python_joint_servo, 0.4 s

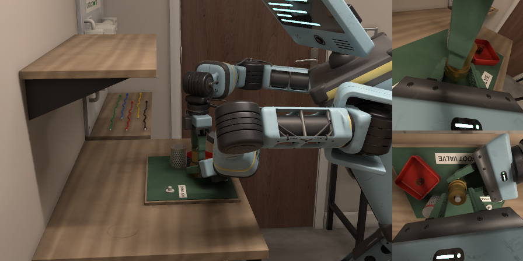R joints 124 5 -87 78 -87 94 -136, 521 32 935, 0 0 -100, -49 87 0, 50. L joints -49 146 50 125 -14 -44 -66, 521 32 884, 68 -63 -38, -68 -73 -1, 49. Torso joints 366. Base. Camera 248 1393 1423, 19 -94 -29, -98 -20 0
right.servo_j([2.162, 0.095, -1.522, 1.369, -1.512, 1.636, -2.377])
right.gripper.move(0.050)
left.servo_j([-0.855, 2.546, 0.876, 2.189, -0.238, -0.773, -1.151])
left.gripper.move(0.049)
torso.move(0.366)
base.move(0.000, 0.000, 0.000)

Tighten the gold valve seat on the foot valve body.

right.servo_j([2.155, 0.094, -1.513, 1.367, -1.519, 1.645, -2.783])
right.gripper.move(0.001)
left.servo_j([-0.854, 2.547, 0.877, 2.188, -0.237, -0.772, -1.150])
left.gripper.move(0.039)
